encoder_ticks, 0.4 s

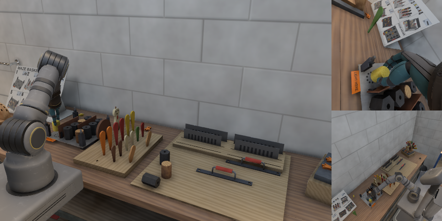R joints -9 45 36 93 -57 20 39, 484 340 90, -4 -1 -100, 77 64 -4, 32, tips 12 16 105, 18 60 105, 3 60 105. Torso joints 583. Base. Camera -413 -676 657, 84 38 -38, 42 -91 1
1945,2566,2457,3102,1397,2279,2486,32,12,16,105,18,60,105,3,60,105,583,0,0,2048

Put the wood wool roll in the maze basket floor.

1899,2598,2394,3098,1346,2229,2548,17,12,25,104,18,54,104,3,56,104,584,0,0,2048
